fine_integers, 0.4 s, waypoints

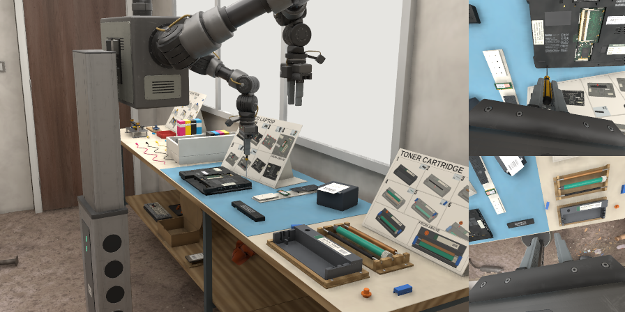R 449 -291 1242, 0 0 -100, -1 -100 0, 30. L 560 201 959, 0 0 -100, 30 95 0, 14. Base. Camera -498 -1609 1457, 47 85 -24, 88 -48 0
44896,-29063,124166,31407,-79,21,2990,55961,20067,95940,4819,31005,-18,1358,0,0,0

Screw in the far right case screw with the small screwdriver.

44925,-29061,124155,31407,-79,16,2990,55982,20059,96258,4819,31012,-38,0,-1,2,-2
